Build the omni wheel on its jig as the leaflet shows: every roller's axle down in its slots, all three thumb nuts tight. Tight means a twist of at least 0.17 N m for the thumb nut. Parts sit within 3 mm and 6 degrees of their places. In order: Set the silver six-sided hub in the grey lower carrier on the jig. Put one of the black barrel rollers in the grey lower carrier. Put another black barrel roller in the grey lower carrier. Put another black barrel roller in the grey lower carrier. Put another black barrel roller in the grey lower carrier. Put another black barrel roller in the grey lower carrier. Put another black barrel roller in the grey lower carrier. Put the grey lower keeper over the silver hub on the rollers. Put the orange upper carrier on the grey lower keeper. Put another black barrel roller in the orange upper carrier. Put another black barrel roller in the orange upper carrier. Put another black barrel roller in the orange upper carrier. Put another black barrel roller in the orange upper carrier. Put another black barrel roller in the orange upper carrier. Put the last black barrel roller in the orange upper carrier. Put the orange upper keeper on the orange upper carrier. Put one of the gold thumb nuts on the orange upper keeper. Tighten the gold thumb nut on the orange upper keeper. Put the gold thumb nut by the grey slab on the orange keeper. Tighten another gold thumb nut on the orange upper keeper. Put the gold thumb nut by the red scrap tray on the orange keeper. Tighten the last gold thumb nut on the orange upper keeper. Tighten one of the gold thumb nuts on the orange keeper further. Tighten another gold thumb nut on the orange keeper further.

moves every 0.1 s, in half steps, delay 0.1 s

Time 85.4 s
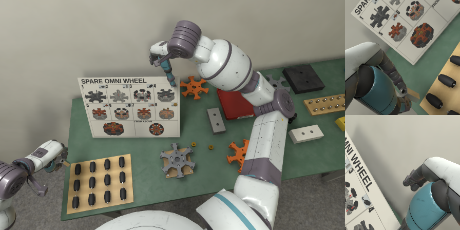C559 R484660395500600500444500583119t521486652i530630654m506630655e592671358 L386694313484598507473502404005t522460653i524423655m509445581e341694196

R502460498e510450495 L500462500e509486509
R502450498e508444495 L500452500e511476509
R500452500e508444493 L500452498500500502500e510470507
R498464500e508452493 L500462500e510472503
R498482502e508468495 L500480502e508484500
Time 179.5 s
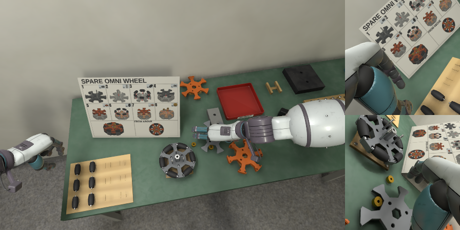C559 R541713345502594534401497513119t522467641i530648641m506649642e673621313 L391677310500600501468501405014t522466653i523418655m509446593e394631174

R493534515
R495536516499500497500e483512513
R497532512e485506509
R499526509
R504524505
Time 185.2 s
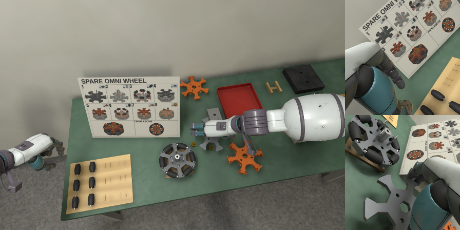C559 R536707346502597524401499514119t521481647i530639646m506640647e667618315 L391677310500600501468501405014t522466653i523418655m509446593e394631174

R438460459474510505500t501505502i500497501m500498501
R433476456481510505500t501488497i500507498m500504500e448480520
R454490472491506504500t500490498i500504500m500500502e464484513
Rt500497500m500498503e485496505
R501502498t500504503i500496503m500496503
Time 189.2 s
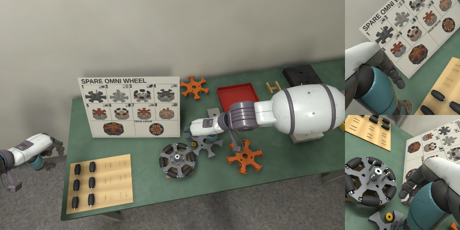C559 R522700337500600508402498521042t522524653i530590655m506583655e658614319 L391677310500600501468501405014t522466653i523418655m509446593e394631174

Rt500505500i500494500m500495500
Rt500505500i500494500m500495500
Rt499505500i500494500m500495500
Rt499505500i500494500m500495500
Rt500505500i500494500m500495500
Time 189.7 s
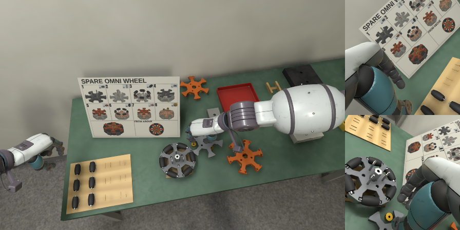C559 R522700337500600508402498521027t522531653i530581655m506575655e658614319 L391677310500600501468501405014t522466653i523418655m509446593e394631174

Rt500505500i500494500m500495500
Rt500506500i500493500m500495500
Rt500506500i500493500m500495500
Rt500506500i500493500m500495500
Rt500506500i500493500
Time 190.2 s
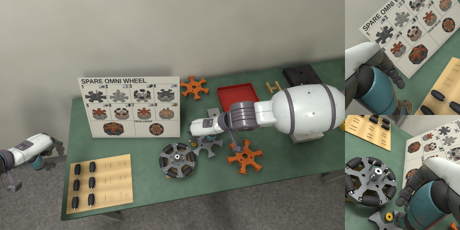C559 R522700337500600508402498521009t521540654i530571655m506567655e658614319 L391677310500600501468501405014t522466653i523418655m509446593e394631174

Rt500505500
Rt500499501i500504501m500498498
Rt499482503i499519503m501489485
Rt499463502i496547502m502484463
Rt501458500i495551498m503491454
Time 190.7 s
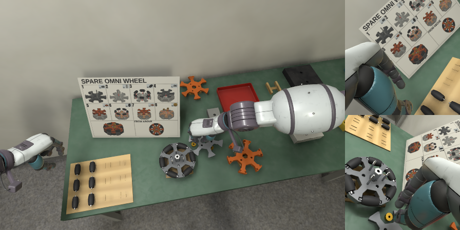C559 R522700337500600508402498521006t521539655i530573657m506559649e658614319 L391677310500600501468501405014t522466653i523418655m509446593e394631174

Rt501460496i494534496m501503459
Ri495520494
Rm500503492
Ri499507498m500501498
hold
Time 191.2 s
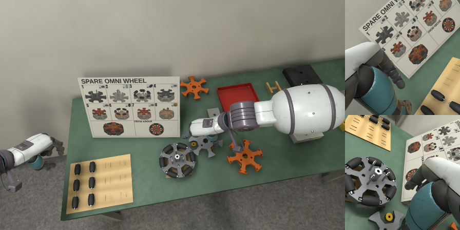C559 R522700337500600508402498521081t522488652i522624655m509554594e658614319 L391677310500600501468501405014t522466653i523418655m509446593e394631174

hold
R502502501502490501500t500504501i500499500
R505504503503478502500t500508501i500496501
R509506505505464503500t500510501i500493502
R512506507508454503500t500510500i500491501
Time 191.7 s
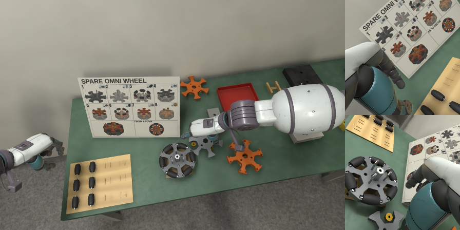C559 R523700337498600509401497514079t522491653i522627653m509554593e659615319 L391677310500600501468501405014t522466653i523418655m509446593e394631174

R514510508508448503500t500510500i500490501
R512512507508444503500t499504500i499490500e509548505
R511512509511442502500t499504500i499496500
R511510509513442501500i500497500
R514512508512442500500t500503500m500500499
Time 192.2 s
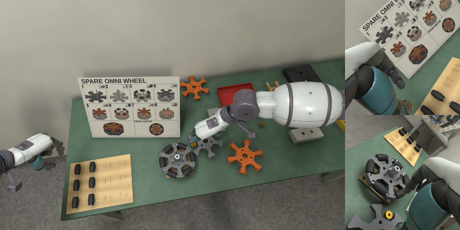C559 R526703339489598515408496461059t521504653i521613655m509554593e662629320 L391677310500600501468501405014t522466653i523418655m509446593e394631174

R514512508513442498500t501508500i501494500m500500497e481532512
R512514507515444498500t501500500i500499500m500500499e479518511
R510514506517444496500t500498500m500500501e474512512
R510514506519444495500e468510513
R510518506519444495500e468508513
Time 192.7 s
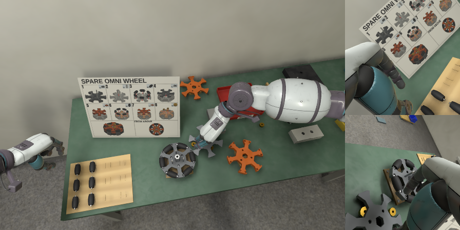C559 R529706341480596520441505420055t522506653i521610655m509554592e657636323 L391677310500600501468501405014t522466653i523418655m509446593e394631174

R512522507518450494500e472506511
R510524506516456493500e476502509
R507526504512468496500
R503528502509480496500
R502518501504490498500
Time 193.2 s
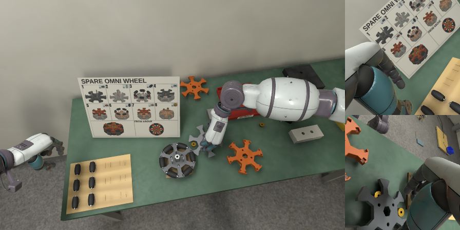C559 R531711343474593524475517405056t521506653i521610655m509554593e652637324 L391677310500600501468501405014t522466653i523418655m509446593e394631174

hold
hold
hold
R502518501503498499500
R502536504
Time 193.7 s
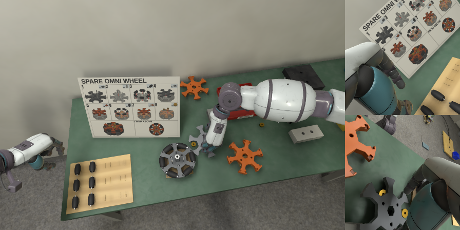C559 R531713343473593524479519404056t521506653i521610655m509554593e651638325 L391677310500600501468501405014t522466653i523418655m509446593e394631174

R504540505503498499500
R504530505e503508499
R503516502
hold
R500500500
